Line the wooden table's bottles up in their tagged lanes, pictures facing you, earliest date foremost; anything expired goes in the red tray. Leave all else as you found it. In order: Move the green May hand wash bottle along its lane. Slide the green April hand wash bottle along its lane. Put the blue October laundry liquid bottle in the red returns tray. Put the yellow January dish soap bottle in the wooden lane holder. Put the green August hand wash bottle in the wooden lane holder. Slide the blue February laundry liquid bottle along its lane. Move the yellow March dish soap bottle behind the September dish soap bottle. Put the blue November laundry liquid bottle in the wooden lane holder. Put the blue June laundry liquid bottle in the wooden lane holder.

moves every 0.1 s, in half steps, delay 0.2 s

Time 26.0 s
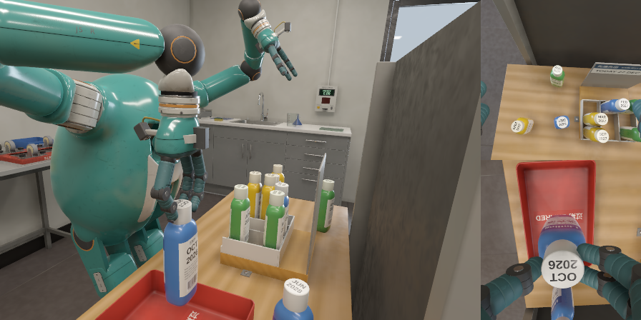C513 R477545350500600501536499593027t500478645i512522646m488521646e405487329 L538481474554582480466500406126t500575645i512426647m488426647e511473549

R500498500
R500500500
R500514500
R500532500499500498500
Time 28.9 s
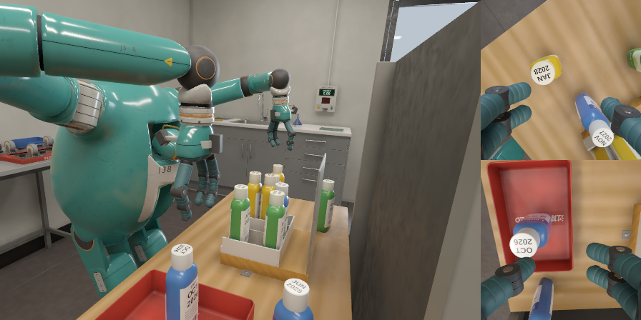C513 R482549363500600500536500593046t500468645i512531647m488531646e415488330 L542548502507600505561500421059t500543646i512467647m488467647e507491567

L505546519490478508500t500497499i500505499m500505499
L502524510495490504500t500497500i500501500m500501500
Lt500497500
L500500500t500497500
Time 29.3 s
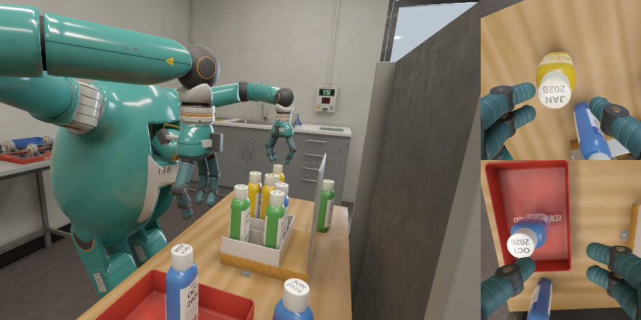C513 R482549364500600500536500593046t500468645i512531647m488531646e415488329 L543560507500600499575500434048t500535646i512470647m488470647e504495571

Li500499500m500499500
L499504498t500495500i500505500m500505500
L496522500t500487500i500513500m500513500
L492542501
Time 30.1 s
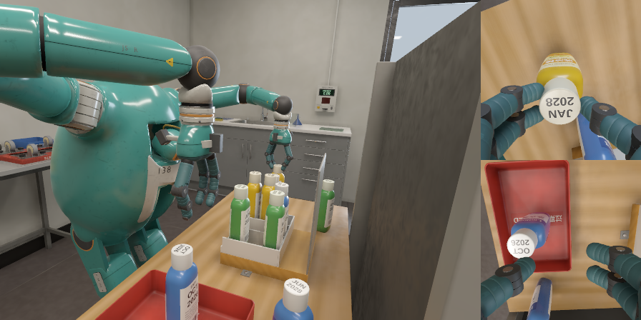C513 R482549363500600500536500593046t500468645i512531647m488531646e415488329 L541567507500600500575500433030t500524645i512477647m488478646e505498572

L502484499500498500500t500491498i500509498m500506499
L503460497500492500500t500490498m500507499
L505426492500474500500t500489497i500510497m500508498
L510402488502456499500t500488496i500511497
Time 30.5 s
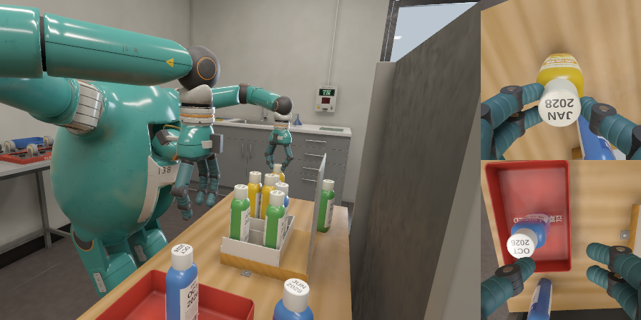C513 R482549363500600500536500593046t500468645i512531647m488531646e416488329 L542562507499600500578500437028t500523646i512477647m488479647e505497571

L521388475502446499500
L528388462500442500500t500487495i500512496m500509497e528468453
L537398446500440500500e536468437
L541410433500440500500t500485495i500513496m500511497e543470420
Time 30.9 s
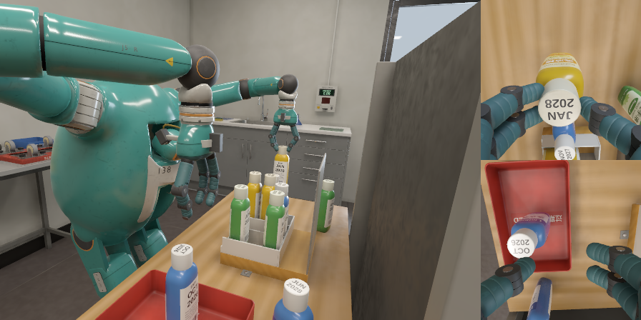C513 R482549363500600500536500593046t500468645i512531647m488531646e415488330 L547538500500600500597500474027t500523645i512478647m488479647e508491565

L542426418500442500500e544474407
L537436405500442500500t500484494i500515495m500512496e538470396
L525454395500440500500
L509464388499440498500t500483494i500516495
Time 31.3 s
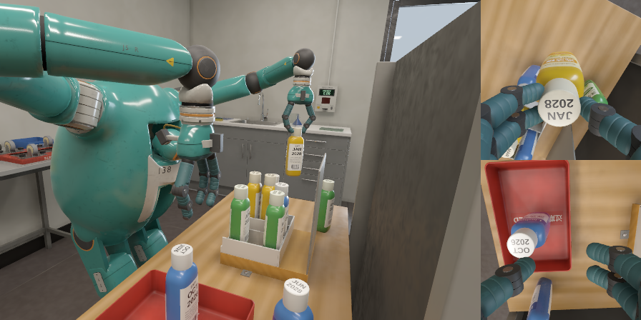C513 R482549363500600500536500593046t500468645i512531647m488531646e415488330 L556523481498600500598502519027t500523645i512478647m488479647e517484545

L486476388499440498500
L465484389499440498500
L446490394500442500500
L435498405500442500500
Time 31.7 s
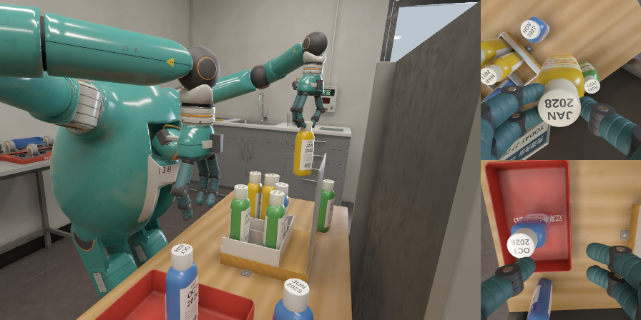C513 R482549363500600500536500593046t500468645i512531647m488531646e415488330 L553519459499600499583501556027t500523645i512478647m488480646e521480524

L435516422499446498500
L444534442497452499500
L464540466498462501500
L482538487498474501500
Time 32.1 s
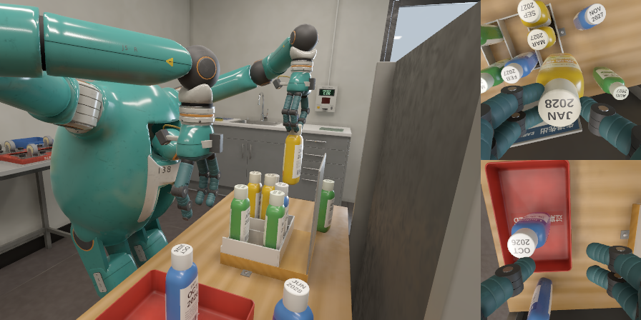C513 R482549363500600500536500593046t500468645i512531647m488531646e415488330 L538524441500600499552501585027t500523645i512478647m488480646e520479512

L494524496498486501500
hold
hold
hold
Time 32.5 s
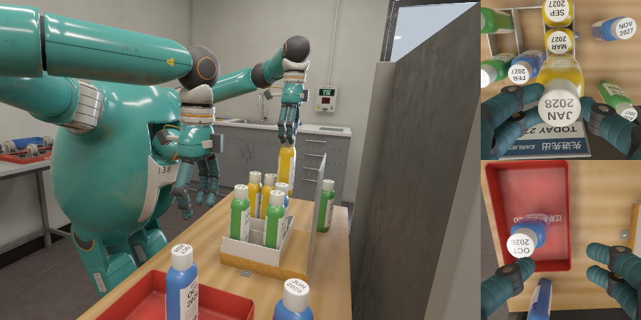C513 R482549363500600500536500593046t500468645i512531647m488531646e415488330 L537528439499600499544502590027t500523645i512478647m488480646e521481512

L500514500
L502536499
L502562499
L502578499
L500582500
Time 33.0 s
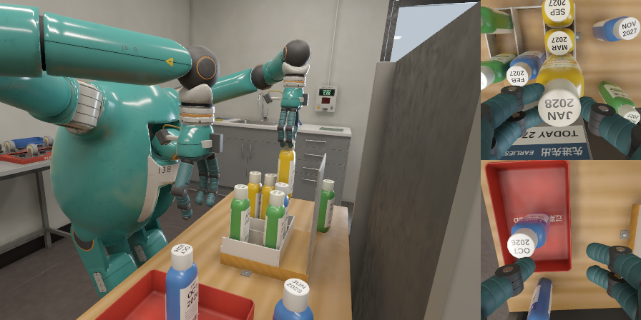C513 R482549363500600500536500593046t500468645i512531647m488531646e415488330 L537534439499600499544502590027t500523645i512478647m488480646e522485512

L500574500
L500564500
L502554499
L502538499
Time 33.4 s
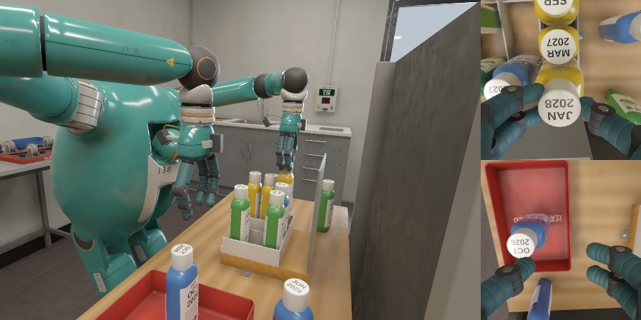C513 R482549363500600500536500593046t500468645i512531647m488531646e415488330 L537551439499600499544501590027t500523645i512478647m488480646e524493513

L502524499
hold
hold
hold
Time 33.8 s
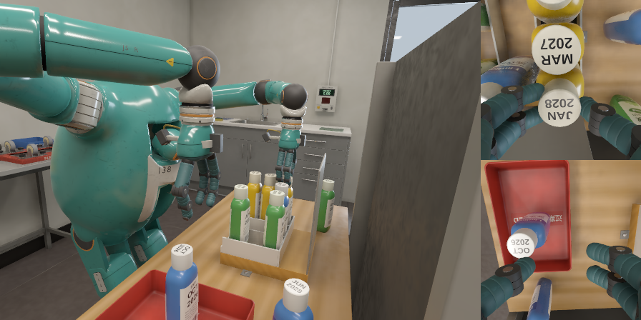C513 R482549363500600500536500593046t500468645i512531647m488531646e415488330 L538559439500600499544501590027t500523645i512478647m488480646e525496513

hold
L500502500t500491497i500508497m500506498
L500500500t500501500i500501500m500501500
Lt500502500i500499500m500499500
L500496500t500502500i500497500m500497500
L500480500t500503500i500496500m500496500
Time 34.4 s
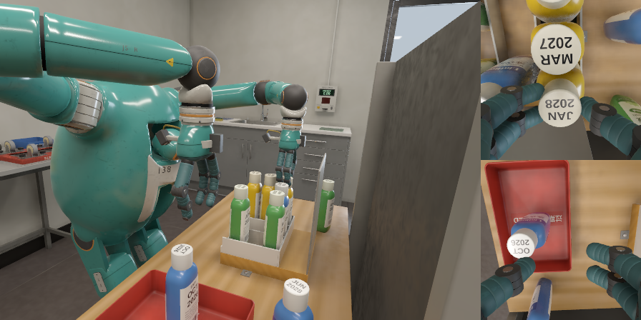C513 R482549363500600500536500593046t500468645i512531647m488531646e415488330 L538559439499600499544501590030t500525646i512477647m488479647e525496513

L503460501500502500500t500507500i500492500m500491500
L514444510500508500500t500508500
L530440519500514500500t500505500
L559450533500520500500t500501500
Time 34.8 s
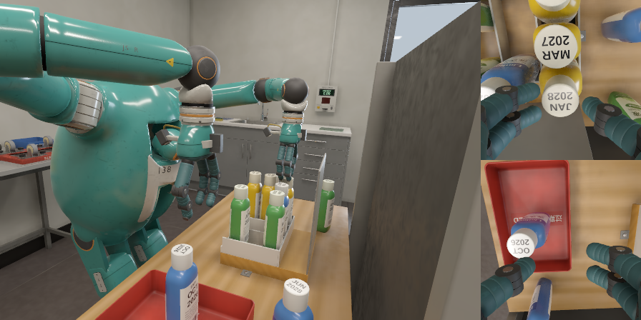C513 R482549363500600500536500593046t500468645i512531647m488531646e415488330 L539551440499600499546501589043t500531646i512470647m488472647e524492514

L584464548502524499500
L597480555503524501500
L600494557500526500500
L597512555499526498500
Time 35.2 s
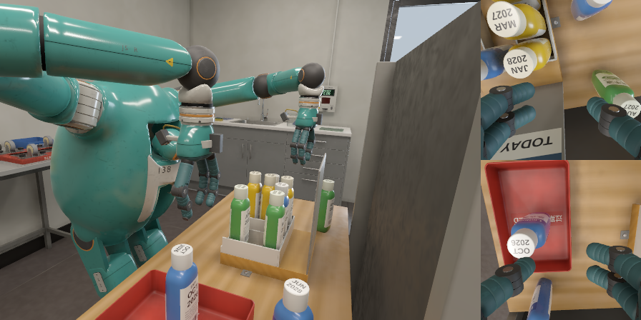C513 R482549363500600500536500593046t500468645i512531647m488531646e415488330 L558543451498600499562502578046t500532646i512469647m488469647e524490517

L590528552501524497500i500501500
L568554539502524499500
L545570524502522499500
L524566512499516498500
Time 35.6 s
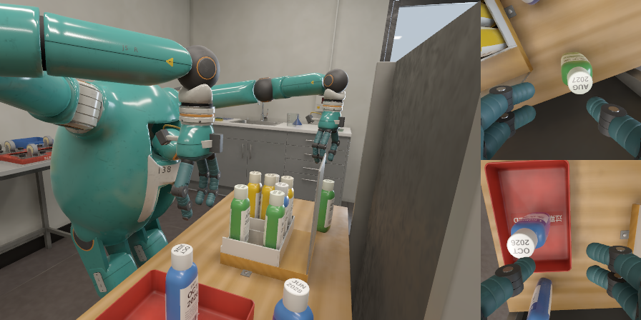C513 R482549363500600500536500593046t500468645i512531647m488531646e415488330 L575552462498600500575502566046t500532646i512469647m488469647e525495516

L510548505499510498500
L503524501499506498500
L499508498
hold
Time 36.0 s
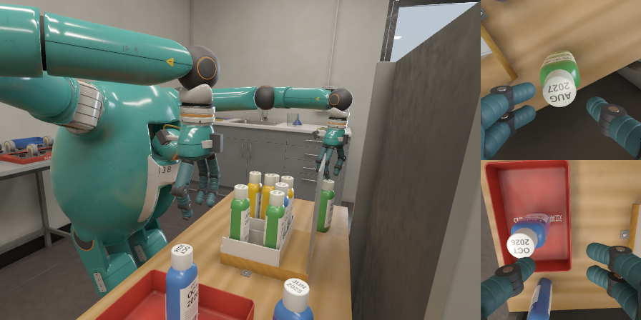C513 R482549363500600500536500593046t500468645i512531647m488531646e415488330 L578561463499600499580501560046t500532646i512469647m488469647e526501516

hold
L499522503t500495500i500505500m500504500
L497542503t500488500i500513500m500512500
L499540503t500487500i500513500m500512500
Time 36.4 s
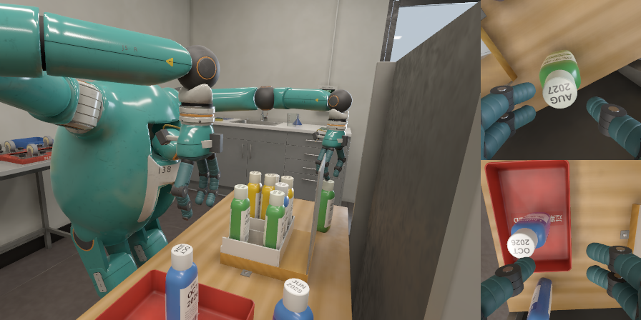C513 R482549363500600500536500593046t500468645i512531647m488531646e415488330 L577562463499600499580501560044t500531646i512470647m488470647e526502517

L501522502t500497499i500503499m500502499
L500510500t500494497i500505497m500504498
L500504500t500487495i500510496m500509497
L500482500t500483494i500513496m500512497
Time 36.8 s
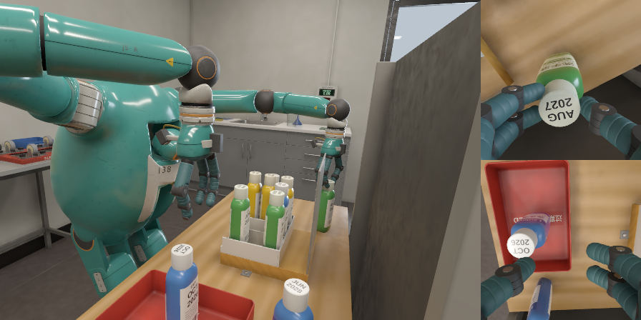C513 R482549363500600500536500593046t500468645i512531647m488531646e415488330 L577568463499600499580501560029t500523645i512478646m488477646e526505517

L497456499
L495418498t500484494i500513496m500513496
L488390496500498500500
L476378494
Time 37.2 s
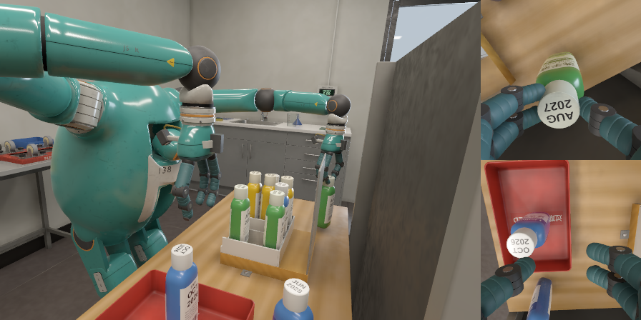C513 R482549363500600500536500593046t500468645i512531647m488531646e415488330 L577559463499600499580501560027t500522645i512478646m488478646e526500518

L467380491500496500500
L453384488500494500500
L440390482500494500500
L428402471501492502500e482442496
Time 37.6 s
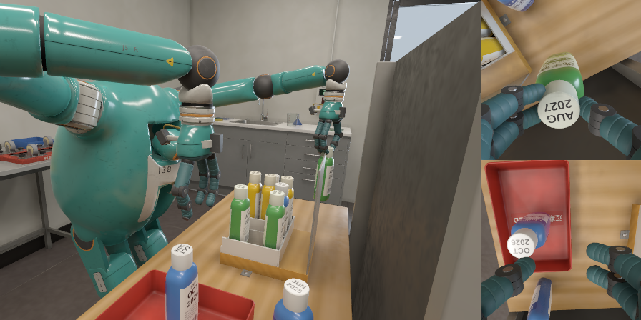C513 R482549363500600500536500593046t500468645i512531647m488531646e415488330 L570533461500600499578501563027t500522645i512479646m488478646e523487518

L418414464501490502500
L409430455501490502500e478446487
L403442445500490500500e475446479
L403458434500488500500e479458465
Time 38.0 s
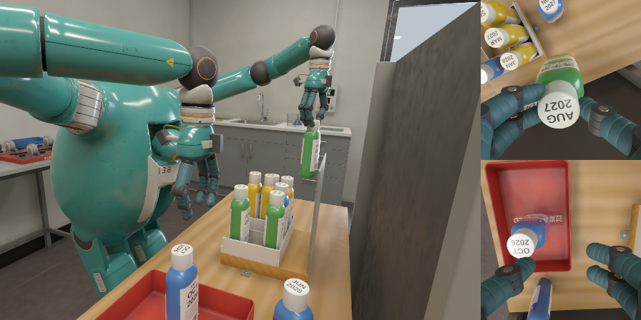C513 R482549363500600500536500593046t500468645i512531647m488531646e415488330 L552514453499600499574501568027t500522645i512479646m488478646e519475517

L408472423501488502500e481472449
L413482415499488503500
L416488407498486501500
L424500400498486501500
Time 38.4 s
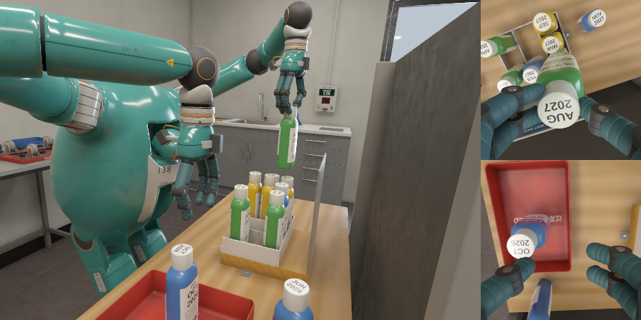C513 R482549363500600500536500593046t500468645i512531647m488531646e415488330 L529506434499600499566501575027t500522645i512479646m488478646e514468506

L435512400500488500500
L450538416500492500500
L466556438498494501500
L485558465498496501500
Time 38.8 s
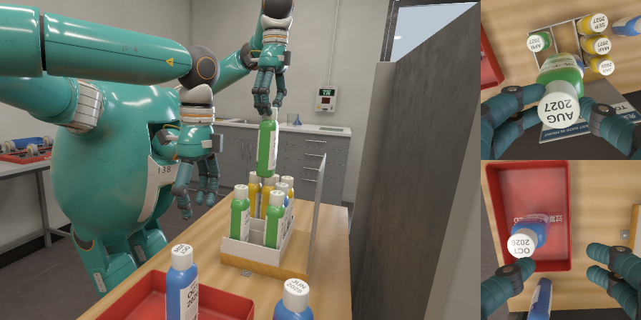C513 R482549363500600500536500593046t500468645i512531647m488531646e415488330 L516512414499600499560501580027t500522645i512479646m488478646e509467488

L494548485
L497526497
L497506499
hold
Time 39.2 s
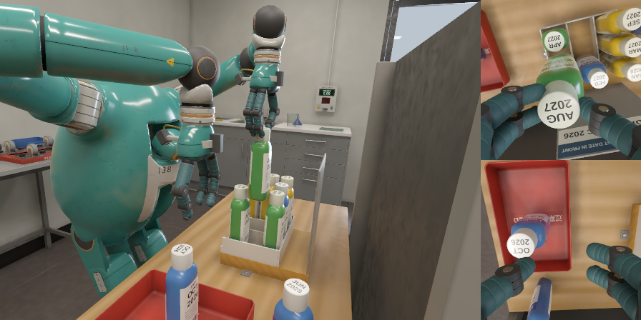C513 R482549363500600500536500593046t500468645i512531647m488531646e415488330 L515521410499600499559502581027t500522645i512479646m488478646e510472485

hold
L499520503500498500500
L499546503499496498500
L499574503
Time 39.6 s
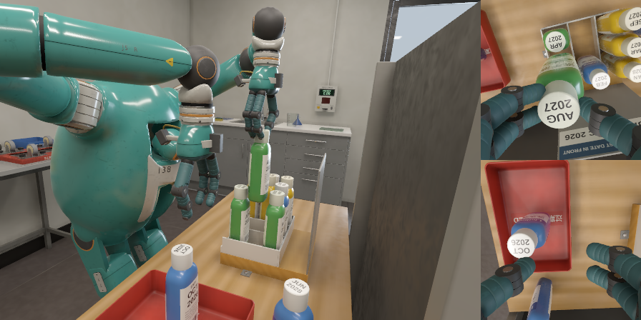C513 R482549363500600500536500593046t500468645i512531647m488531646e415488330 L514524410499600499558502581027t500522645i512479646m488478646e510472485

L501594502
L500602500
L500596500
L500582500
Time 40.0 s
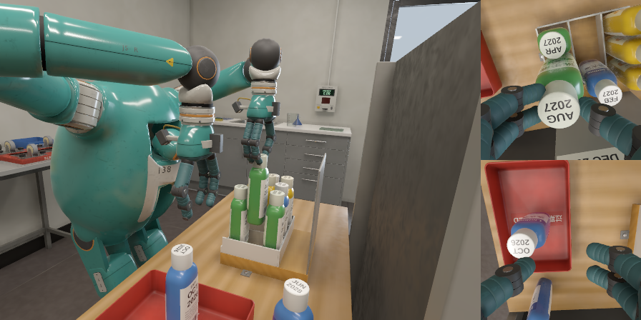C513 R482549363500600500536500593046t500468645i512531647m488531646e415488330 L514545410500600498558501582027t500522645i512479646m488478646e514481486

L500568500
L500546500
L500528500
L498512501
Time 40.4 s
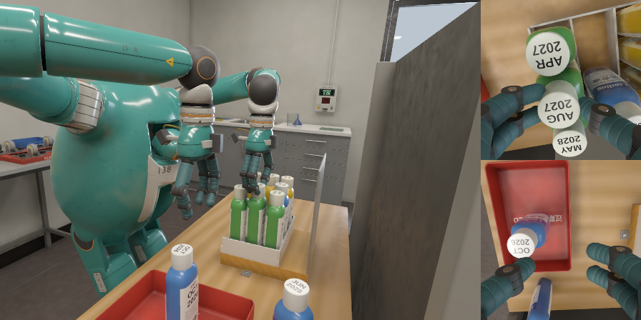C513 R482549363500600500536500593046t500468645i512531647m488531646e415488330 L514557410500600498558501582027t500522645i512479646m488478646e516489485

hold
hold
hold
L500504500t500488496i500509498m500510497
Lt500496499i500503499m500503499
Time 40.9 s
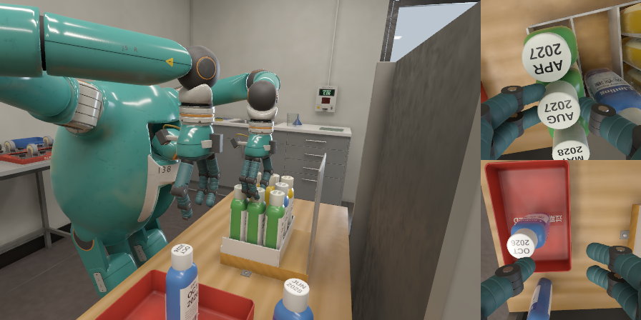C513 R482549363500600500536500593046t500468645i512531647m488531646e415488330 L514559410500600498558502582027t500522645i512479646m488478646e517489485

L500502500t500501500i500499500m500499500
L500498500t500502500i500498500m500498500
L500478500t500503500i500497500m500497500
L503454503t500504500i500496500m500496500
L518440515500502500500t500507500i500493500m500494500
L538444528501506502500
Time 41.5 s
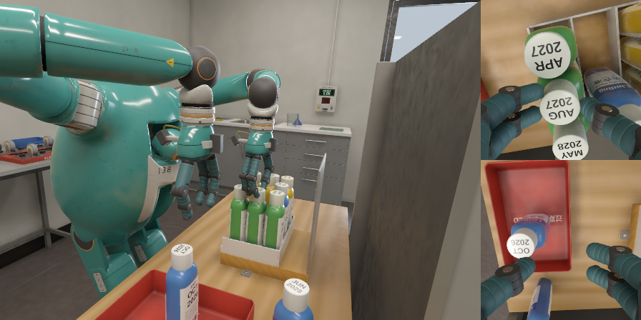C513 R482549363500600500536500593046t500468645i512531647m488531646e415488330 L515552411500600498558501582036t500527645i512475646m488474646e516487486

L564472547503510501500m500496500
L579502556503512501500i500498500
L561526543500510500500
L534534522500506500500
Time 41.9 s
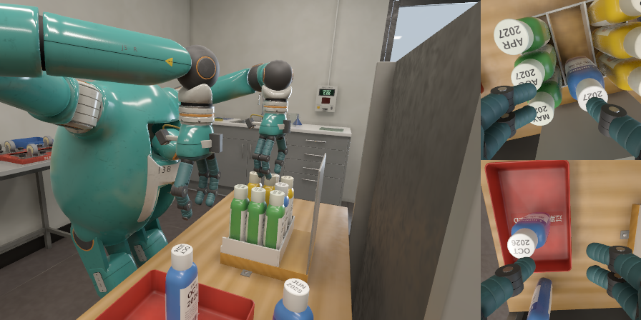C513 R482549363500600500536500593046t500468645i512531647m488531646e415488330 L527547420499600499563501578045t500532645i512470646m488469646e519485494

L512526508
hold
hold
hold
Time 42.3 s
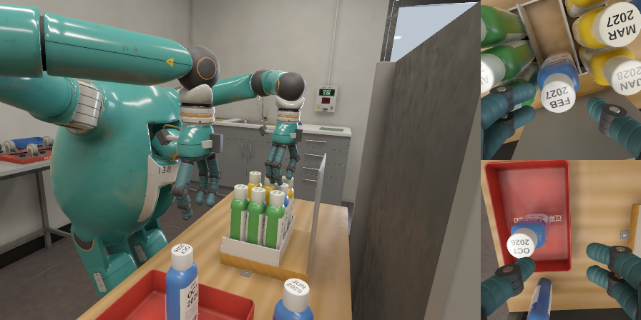C513 R482549363500600500536500593046t500468645i512531647m488531646e415488330 L531552423499600499565501576046t500532645i512470646m488469646e521488497

L501520497t500492500i500508500m500508500
L500538496t500489500i500512500m500511500
L501536497t500489500i500512500m500511500
L502520499t500498500i500501500m500501500
L500510500t500494498i500504498m500503499
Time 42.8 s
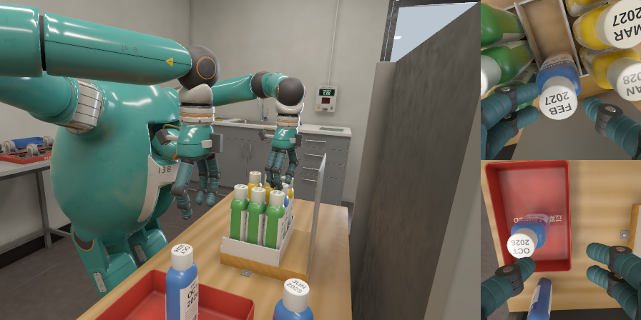C513 R482549363500600500536500593046t500468645i512531647m488531646e415488330 L532558422499600499565501576029t500524645i512477647m488477646e521491496

Lt500488495i500509496m500508497
L501494502t500485494i500513496m500511496
L499488503
L481486507t500485495i500514496m500512497
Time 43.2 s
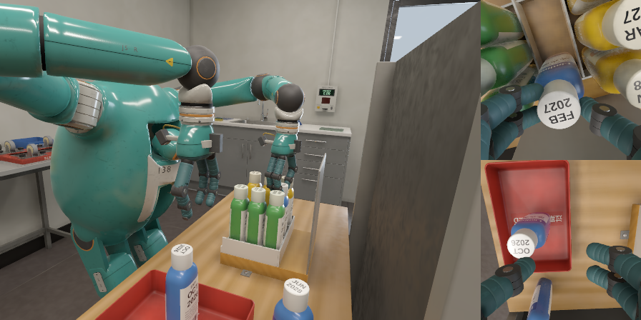C513 R482549363500600500536500593046t500468645i512531647m488531646e415488330 L531559422499600499565501576028t500523645i512477646m488478646e521491496

L461492515
L441498524
L431500528500502500500m500511497
L431498528
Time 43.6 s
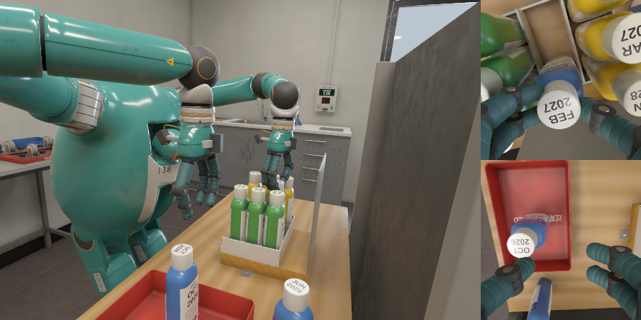C513 R482549363500600500536500593046t500468645i512531647m488531646e415488330 L526558425499600499565501576027t500523645i512478646m488479646e522489500

L437500526499500503500
L453502517
L473506512
L487508505
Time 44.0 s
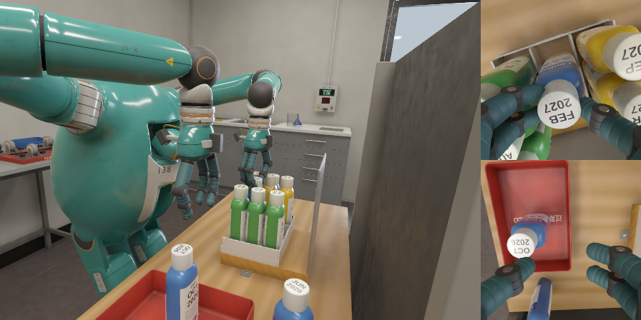C513 R482549363500600500536500593046t500468645i512531647m488531646e415488330 L510558431499600498565502576027t500523645i512478646m488479646e522487504

L496508501
hold
hold
Lt500492497i500507498m500506498
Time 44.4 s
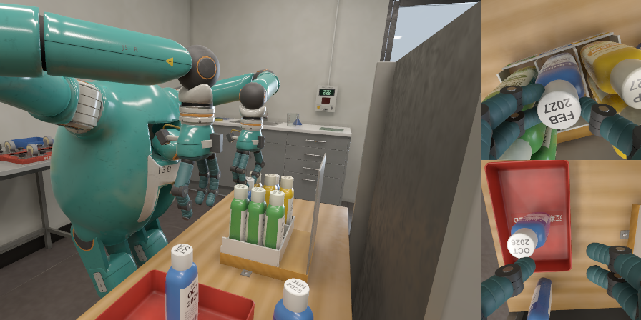C513 R482549363500600500536500593046t500468645i512531647m488531646e415488330 L509559431499600498565502576027t500522645i512478646m488479646e522487505

L499502503t500499500i500501500m500500501
Lt500502500i500499500m500498500
L500498500t500503500i500497500m500497500
L500478500t500504500i500496500m500496500
L503454503t500507500i500493500m500492500
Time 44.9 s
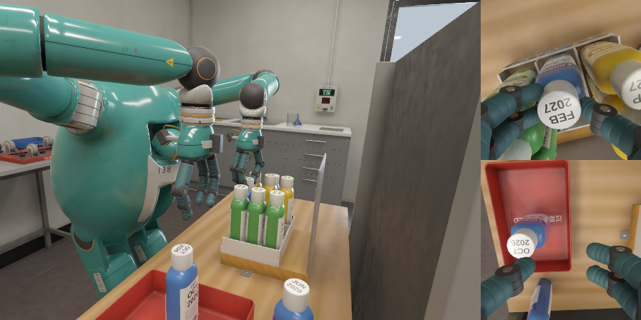C513 R482549363500600500536500593046t500468645i512531647m488531646e415488330 L509559432499600498565502576031t500524645i512476646m488477647e522487505

L523440515t500505500m500492500
L545444530502500499500t500504500m500495500
L568468545
L580498554
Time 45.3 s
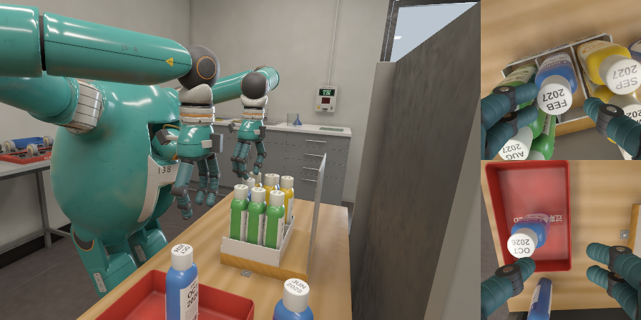C513 R482549363500600500536500593046t500468645i512531647m488531646e415488330 L512549434499600498565502576044t500531645i512470646m488469647e521482509

L560526542
L530538523e504512518
L509526507e501504504
L502508499
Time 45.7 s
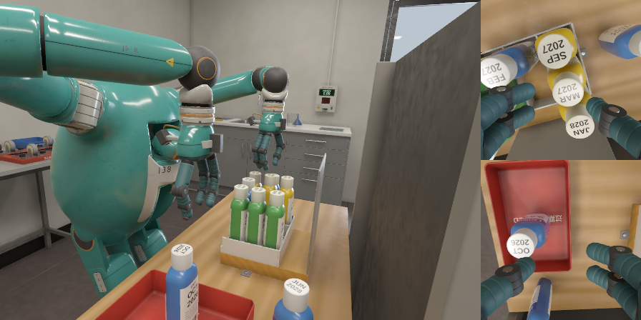C513 R482549364500600500536500593046t500468645i512531647m488531646e415488330 L526550443499600499565501576046t500532645i512469646m488469647e522485518

hold
hold
L502520499t500497500i500504500m500504500
L501538497t500489500i500512500m500512500
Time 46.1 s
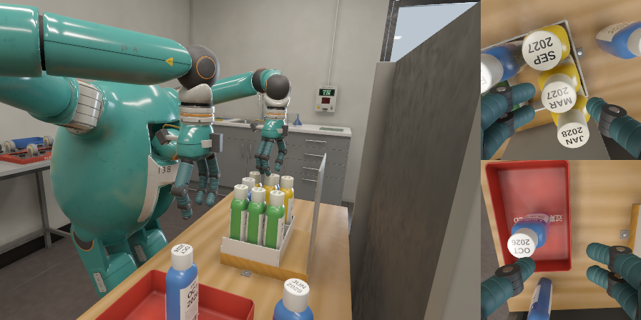C513 R482549363500600500536500593046t500468645i512531647m488531646e415488330 L526552444499600499565501576046t500532645i512469646m488469647e522485518

L501536497m500512500
L500520500i500507500m500507500
L500510500t500498499i500502499m500502499
L501504502t500491496i500507497m500506497
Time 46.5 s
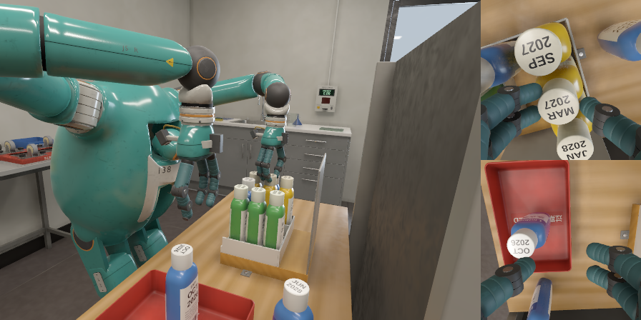C513 R482549363500600500536500593046t500468645i512531647m488531646e415488330 L527558443499600499566501576029t500524645i512477647m488478647e523488517

L501486502t500485494i500512496m500511496
R501500504 L500460500
R507500519 L499422498t500485495i500514496m500512497
R515500539 L500394500t500485495
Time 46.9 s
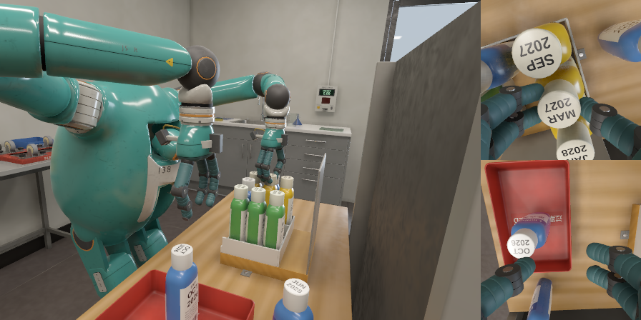C513 R482549363500600500536500593046t500468645i512531647m488531646e416488330 L527557444499600499565501576027t500522644i512477646m488478646e523487518

R526502569e561496514 L500382500502500499500
R537504593e586496524 L500380500
R543504605e600498533 L502388506
R544504612e606500544 L504404518
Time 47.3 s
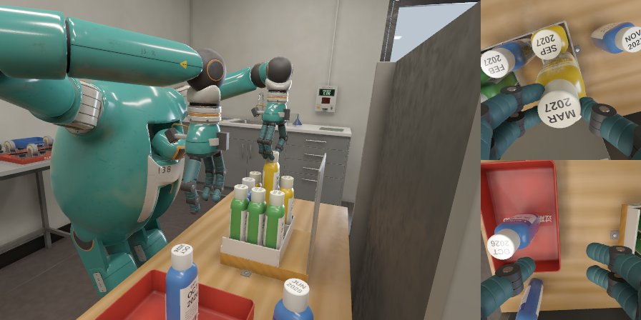C513 R488549378500600500536500593046t500468645i512531647m488531646e428487333 L527531443500600500566500576027t500523645i512478646m488479646e519475517

R543502614 L515426546
R543502614 L526450576
R544502614 L537476599
R545502616e588498582 L539490611
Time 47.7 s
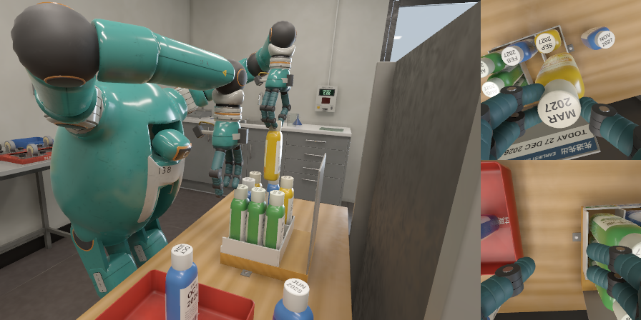C513 R497550403500600500536500593046t500468645i512531647m488531646e452488344 L530514453499600500566501576027t500523645i512478646m488479646e516470525

R545504616499498498500e580496590 L541498615
R544504612e573500594 L539502611
R542504608e565504593 L540512607
R539502599e551504590 L536518596
